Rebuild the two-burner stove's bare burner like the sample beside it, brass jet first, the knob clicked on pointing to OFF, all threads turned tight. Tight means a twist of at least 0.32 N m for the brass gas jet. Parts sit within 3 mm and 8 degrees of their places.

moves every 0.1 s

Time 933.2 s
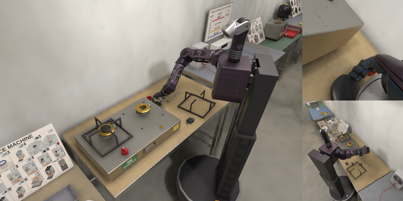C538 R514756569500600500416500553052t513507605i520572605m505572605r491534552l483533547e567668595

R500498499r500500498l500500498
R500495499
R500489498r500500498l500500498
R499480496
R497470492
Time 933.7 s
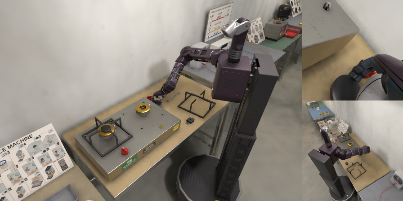C538 R513750568500600500416500554052t513507605i520572606m505572605r492534550l482533545e568665596

R495460488t501516498r500501498l500501498e495475502
R492455481
R489453475
R486455469
R484458464r500501499l500501500e478478480
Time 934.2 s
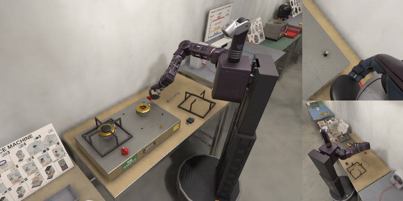C538 R508729558500600500416500554052t513507604i520572606m505572605r492535548l482534543e563654595

R482463459e473474473
R480466455
R479471454e471469459
R478476453e472465452
R478482453e475473449
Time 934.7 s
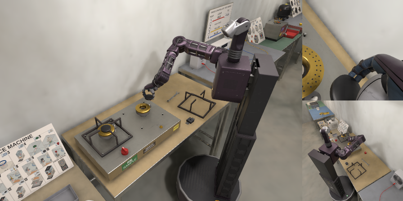C538 R497715535500600500416500554052t513507604i520572606m505572605r492536547l482535543e549640577

R479489452e480491454
R481495457e484502459
R484502464
R490505475
R495506486
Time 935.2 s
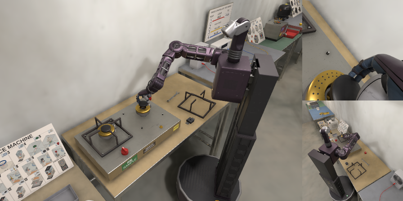C538 R488715518501600500416500554052t513507604i520572606m505572605r492536547l482535543e541640558

R498504494
R500502498
hold
hold
R501500499
R501501500500499501500
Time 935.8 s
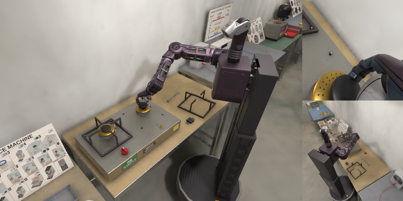C538 R488716517500600500416500553052t513507604i520572606m505572605r492536547l482535543e541642556

R501502500499499501500
R501503501
R502505500499500501500
R502506500499500502500
R501506499
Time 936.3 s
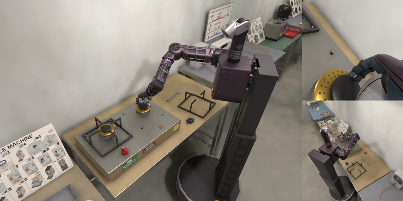C538 R488719518498600498415499553052t513507604i520572606m505572605r492536547l482535543e541643557

R501505499
R501503499
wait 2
R501501500t500508500i499495500m500496500
Rt500499500i500499500m500499500
Rt500498500i500502500m500502500
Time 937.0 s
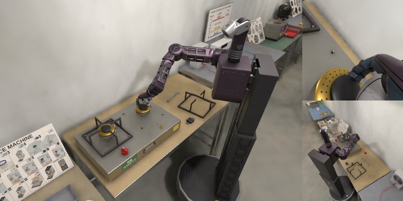C538 R488720518497600498415499553053t513506605i520572606m505572605r492536547l482535543e541644557

Rt500496500i500505500m500505500
Rt500490500i500511500m500511500r500500501l500500501
Rt500489500i500509500m500513500r500499504l500500503
R500501499t500491500m500512500r500499503l500499503
Rt500498500m500508500r500499505l501498505
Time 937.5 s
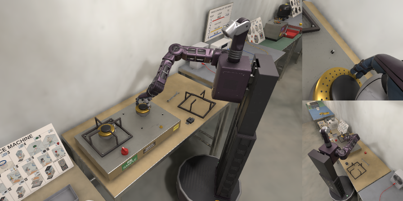C538 R488720518498600498415499553077t513494604i520583606m505585605r492535550l481535545e541645557

Rt500502500m500501500r500499504l501498503
Rt500506501i500499500m500497500r500499504l501499503
Rt500511502i500496501m500492501r499500500l501500500
R501499499t500517502i499492501m500490500r500500498l500500498
R501497500t500514501l500500498
